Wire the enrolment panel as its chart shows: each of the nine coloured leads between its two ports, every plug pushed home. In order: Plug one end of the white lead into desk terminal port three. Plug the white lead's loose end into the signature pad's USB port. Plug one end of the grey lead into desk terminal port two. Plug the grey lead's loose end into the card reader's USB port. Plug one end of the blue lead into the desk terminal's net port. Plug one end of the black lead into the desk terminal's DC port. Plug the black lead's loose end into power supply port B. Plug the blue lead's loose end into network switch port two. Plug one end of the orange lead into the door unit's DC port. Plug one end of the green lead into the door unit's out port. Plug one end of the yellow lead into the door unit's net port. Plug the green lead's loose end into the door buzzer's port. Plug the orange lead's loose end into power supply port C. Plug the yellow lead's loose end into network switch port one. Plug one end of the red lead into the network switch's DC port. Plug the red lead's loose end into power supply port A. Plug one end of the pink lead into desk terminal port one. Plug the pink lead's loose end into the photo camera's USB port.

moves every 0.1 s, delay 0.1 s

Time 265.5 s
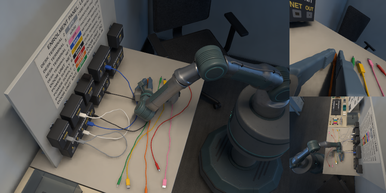C555 R503809493509533594599486495009e561717441

R514453496502492502500
R509457497503488503500
R500465499504485503500
R493476501505483503500
R488483503504482503500
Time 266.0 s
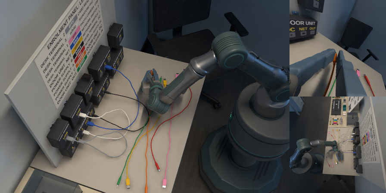C555 R507789491490530595599490513009e576699440

R484490504504482502500
R482493505503482502500
R480496504502482501500
R479497505501481501500
R479498505501481500500
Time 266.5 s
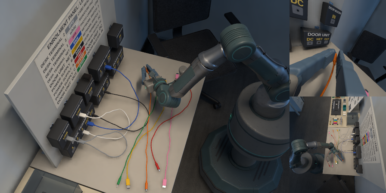C555 R498784493460523589590492543009e581694444

R479500505500481500500
R478501505500481500500
R477502505499481499500
R477503505499481498500
R477505505499481497500
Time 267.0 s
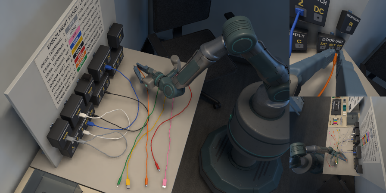C555 R486785496433523571571491570009e583692451

R476508505499481496500
R475511506500482496500
R477516506500485495500
R480521506500488495500
R485521505500492496500
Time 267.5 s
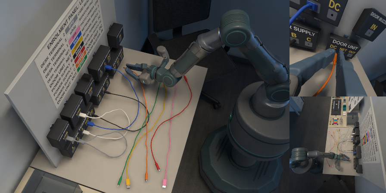C555 R473791498417530547545488588009e581694461

R490518504500495497500
R494510502
R496503502
R498499502
R499498502
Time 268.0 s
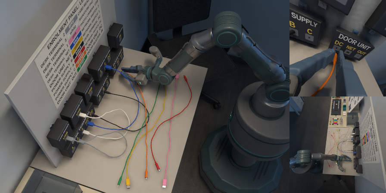C555 R468799500415534540537486592009e576699465

hold
hold
hold
R495498502500501503500
R490498505501503505500
R489499505
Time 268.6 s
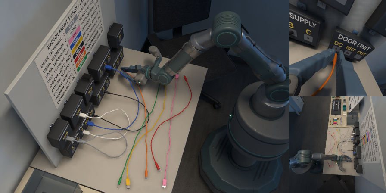C555 R467798500414533540538486592009e575699465

R492498504
R494497503
R495498503
R494498503
R493498503
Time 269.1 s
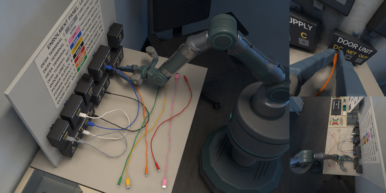C555 R462799502415530542540487591009e572702466

R492498504
R490498505
hold
hold
R497498503
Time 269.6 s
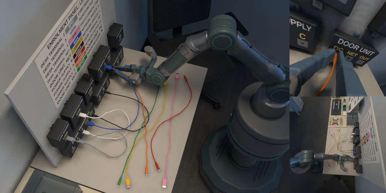C555 R461799502415531542540486591009e572703466

R500498502500501502510
R500498502500501502508
hold
hold
R502496500
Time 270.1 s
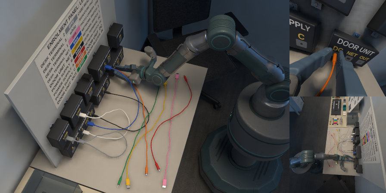C555 R460799503414530542540487591017e572703466

R508486497
R515475494500501501500
R524465491500504503500
R530464490499508504500
R534473491498512505500
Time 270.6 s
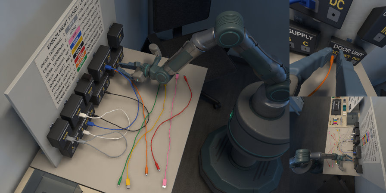C555 R467789500415527546544488589017e577697463

R534485495498516505500
R533495498499519504500
R532498499499520503500
R531501499499520502500
R530503500500520501519
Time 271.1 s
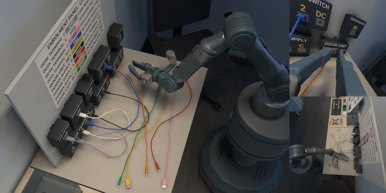C555 R484783498430523568569494572017e584691454

R529504500500520501500
R529504500500520500500
R528504499500520500500
R527506499500520499500
R527507499499520499500
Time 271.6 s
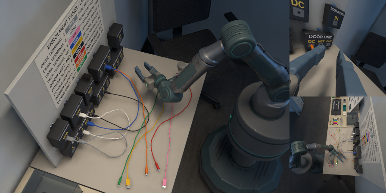C555 R498785497457523587589495545036e581693447

R526506499498519499500
R525506499498519499500
R524507499498519498500
R523508498497520498500
R523508498497520498500
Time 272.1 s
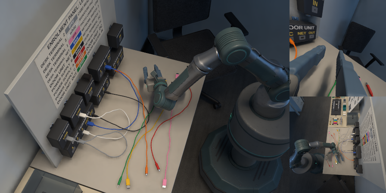C555 R510789496489526596599493513036e577698443

R522509498496519498500
R521511499496518497500
R517514499496517497500
R514518499496515497500
R509520499497511497500
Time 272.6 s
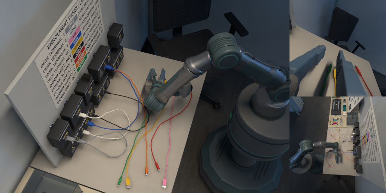C555 R520795495521532592598488482036e571704443

R505519500498507497500
R502512500499503498500
hold
hold
R497501490500499500481
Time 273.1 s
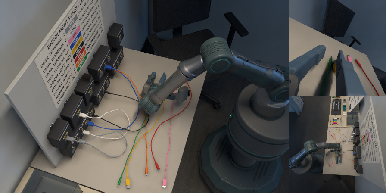C555 R521802494530533589595484473036e565711444

R493504479
R492506475500499500500
R494507480
R497508489500499500500
R498510495
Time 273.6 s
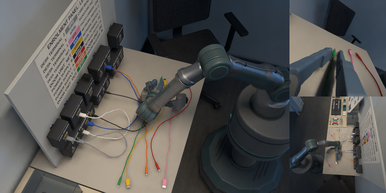C555 R518805485529533590595484475017e563714439

R498508503
R497504508
R497501512
R498499513
R500499512
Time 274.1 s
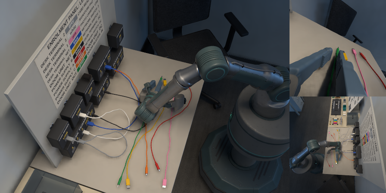C555 R516808488529533590596484475017e561718439

R502499510
R504499509
R506499509
R506499510
R505500510
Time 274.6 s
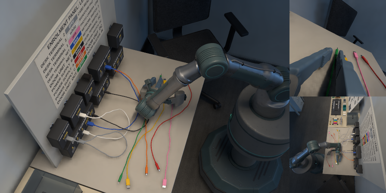C555 R517808493529533590596484475017e561717442

R503502507
R503504503
R503505502500500500500
hold
hold
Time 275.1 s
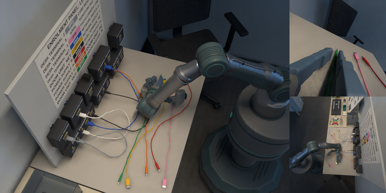C555 R517809494528533590596486475016e562716443

hold
R504497505499501499500
R505490508499502499500
R506491512500502499497
R505497509
R503504506
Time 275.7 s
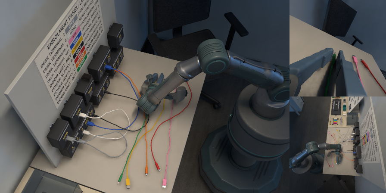C555 R519807498530534589595485474014e563714445

R501505503
R501506501
R501505500
hold
hold
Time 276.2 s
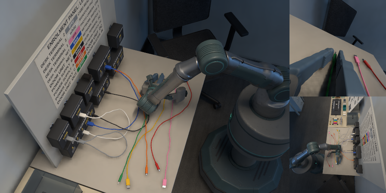C555 R519809499530533590595485474013e562716446

R501501498
R501499497499500499500
R501501497
R501503498499500500486
hold
R501503498
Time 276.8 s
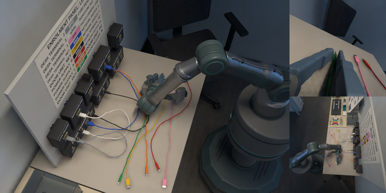C555 R519809499530533589595485473013e561716446

hold
hold
hold
R502500498499499500500
R501488498500497500500
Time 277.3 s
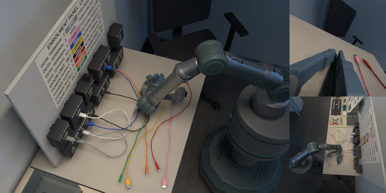C555 R519809499530533590595485473008e561716446

R500474499501495502500
R497465502502489503500
R494467505504484503500
R489475506506482502500
R486483508506482501500
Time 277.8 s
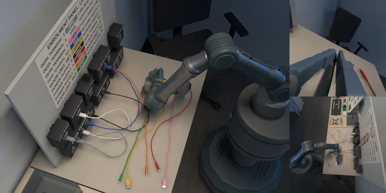C555 R517797500512530595599489491008e569706445

R485490509506481500500
R485492510505480500500
R484494510503480499500
R483495511502480499500
R482496511502480499500
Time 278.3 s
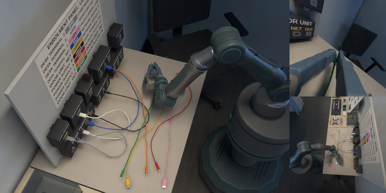C555 R508793505479523595596487524008e574700446

R481497511502480499500
R481496511501480499500
R481497512500480498500
R480497512499480498500
R479497512499480498500
